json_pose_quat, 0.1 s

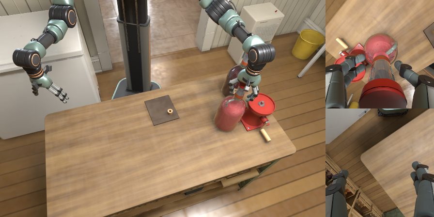R 615 -196 988, 0 0 -100, 0 100 0, 126, tips 0 -75 146, 12 74 147, -12 74 147. L 460 668 1058, 0 0 -100, -24 -97 0, 60, tips 0 39 145, 12 -38 147, -12 -38 147. Base. Camera 1136 420 1824, -56 -8 -82, -20 98 4
{"right": {"position": [0.615, -0.196, 0.988], "rotation": [0.001, 0.000, -1.000, 0.002], "gripper": 0.126, "thumb": [0.000, -0.075, 0.146], "index": [0.012, 0.074, 0.147], "middle": [-0.012, 0.074, 0.147]}, "left": {"position": [0.460, 0.668, 1.058], "rotation": [0.001, -0.993, 0.119, -0.001], "gripper": 0.060, "thumb": [0.000, 0.039, 0.145], "index": [0.012, -0.038, 0.147], "middle": [-0.012, -0.038, 0.147]}, "base": [0.000, 0.000, 0.000]}

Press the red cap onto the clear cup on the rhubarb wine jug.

{"right": {"position": [0.613, -0.198, 0.989]}, "left": {"position": [0.458, 0.667, 1.111], "rotation": [-0.002, -0.993, 0.119, -0.001], "thumb": [0.000, 0.039, 0.146], "middle": [-0.012, -0.039, 0.147]}}
